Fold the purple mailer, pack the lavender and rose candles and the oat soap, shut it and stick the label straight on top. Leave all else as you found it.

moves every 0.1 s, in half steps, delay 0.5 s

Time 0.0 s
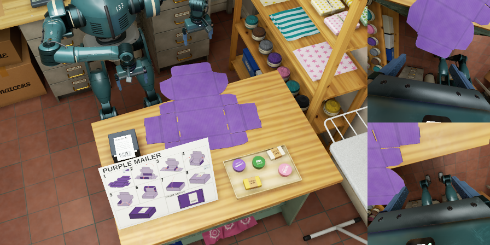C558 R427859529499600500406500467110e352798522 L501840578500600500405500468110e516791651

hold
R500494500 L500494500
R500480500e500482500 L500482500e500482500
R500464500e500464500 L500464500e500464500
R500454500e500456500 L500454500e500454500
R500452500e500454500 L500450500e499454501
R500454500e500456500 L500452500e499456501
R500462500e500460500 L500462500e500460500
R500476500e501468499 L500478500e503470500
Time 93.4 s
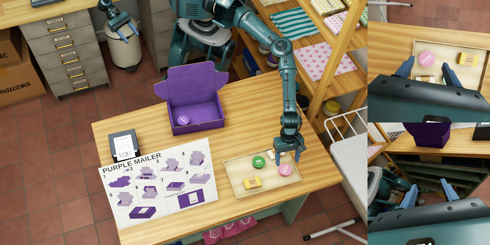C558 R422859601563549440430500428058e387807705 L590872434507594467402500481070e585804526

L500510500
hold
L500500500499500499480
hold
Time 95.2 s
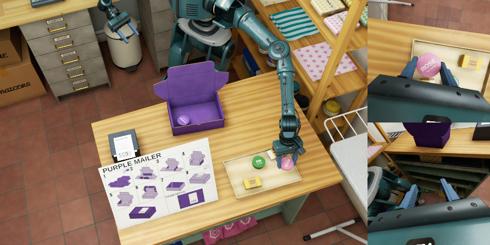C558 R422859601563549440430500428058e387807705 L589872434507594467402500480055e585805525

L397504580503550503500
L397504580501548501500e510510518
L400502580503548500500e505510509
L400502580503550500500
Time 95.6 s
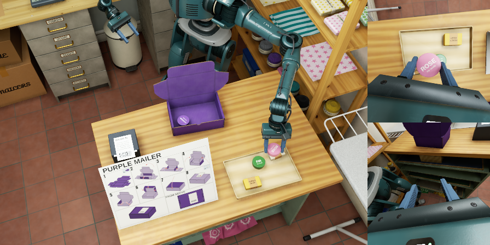C558 R422859601563549440431500428058e387807705 L573863445499594465400501506055e597806536

L398504581503550500500
L398502581501550501500
L401500581503548503500
L402500580501548501500
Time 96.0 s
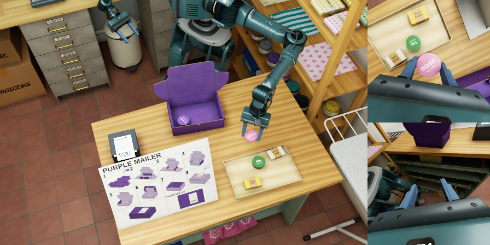C558 R422859601563549440430500428058e387807705 L551862462486594468409501541055e601808542

L402500580501548501500
L402500580503548500500
L405504577501548501500e451478455
L423534564501540501500e453482459
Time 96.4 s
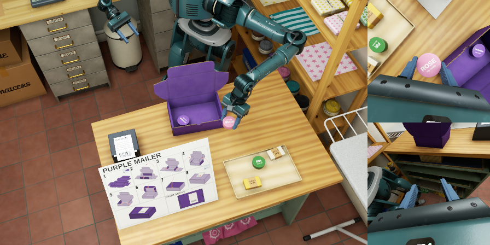C558 R422859601563549440430500428058e387807705 L529862479476594475431501572055e601808541

L447570548500528500500e452490465
L472592525500514500500
L491592508
L503578503
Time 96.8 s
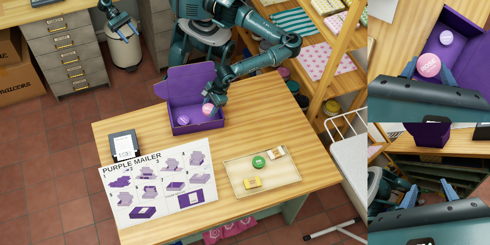C558 R422859601563549440430500428058e387807705 L508862497469594487461500592055e594805533

L504558499500500500512
L503532497
L501510499
hold
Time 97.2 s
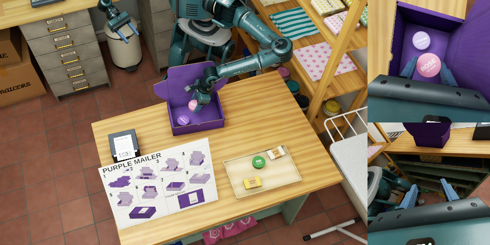C558 R422859601563549440430500428058e387807705 L495875507467594494483500599055e584802525

hold
hold
L499444499
L502390496500498500500
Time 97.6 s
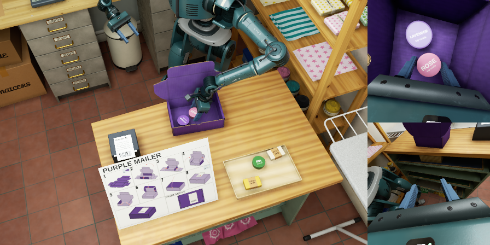C558 R422859601563549440430500428058e387807705 L495889507467594495483500599066e580805522

L515378489500490500500
L534396478500478500511
L566442457500460500500
L594486437500446500500
L606508429500438500500
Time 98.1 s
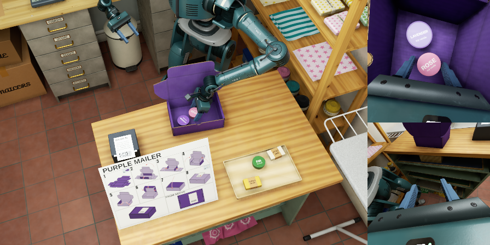C558 R422859601563549440430500428058e387807705 L495884507467594494483500599067e582804524

L607512431500436500500
L607510433500438500500
L608510432501438499500e525516537
L608512432500436497500e520516528
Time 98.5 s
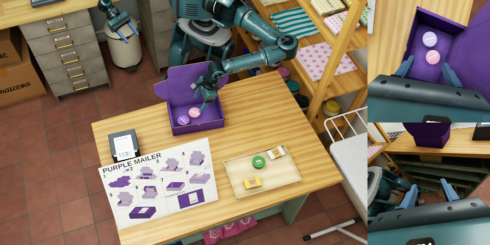C558 R422859601563549440430500428058e387807705 L503863502468594488466500594075e592804532

L607512433499436499500e512512519
L608510435499438499500
L608508435499438499500
L611510435499438499500
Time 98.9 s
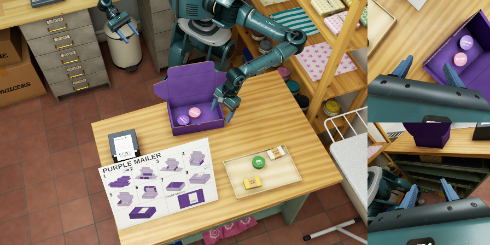C558 R422859601563549440430500428058e387807705 L527865487476594475427499568078e602808543

L608510435500438500500
L607510436500438500500
L601508442499442499500
L561504464499464499500
